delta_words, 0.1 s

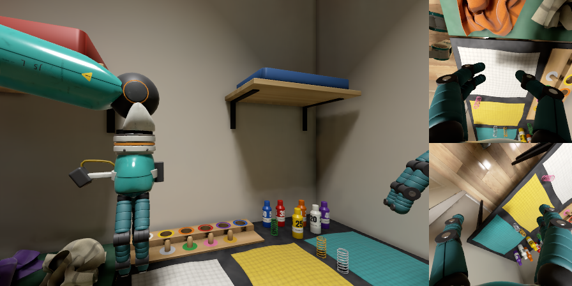R 307 88 217, -17 98 9, -89 -20 42, 126, tips 0 -75 146, 12 74 147, -12 74 147. L -121 163 292, 1 100 0, -31 0 95, 52, tips 0 35 145, 12 -34 147, -12 -34 147. Base. Head -6 0. Camera 281, 0 0 100, 100 0 0

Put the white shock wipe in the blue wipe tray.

R left 4 down 10 away 22 tipnear 2 cw 10 tipleft 5 L near 1 open 1t500500500i500500499m500500499 B500500500
